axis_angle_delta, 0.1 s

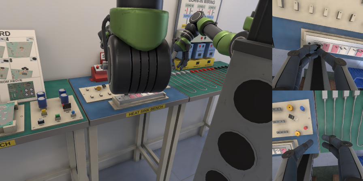R 446 -253 115, 10 -1 -99, 0 -100 1, 22, tips 0 -20 145, 12 19 147, -12 19 146. L 374 74 63, 0 0 -100, 8 -100 0, 0, tips 0 7 145, 12 -10 147, -12 -5 145. Base. Camera -227 386 392, 77 -46 -43, -48 -87 7

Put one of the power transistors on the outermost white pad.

right position: 0.0 0.0 0.0; gripper: 2.2; thumb: 0.0 0.0 0.0; index: 0.0 -0.1 0.0; middle: 0.0 -0.1 0.0
left position: 0.1 0.0 -0.2; rotation: -0.84 0.18 0.51 0.1; thumb: 0.0 -0.5 -0.2; index: 0.0 0.6 -0.2; middle: 0.0 0.1 -0.1
base: 0.0 0.0 0.0
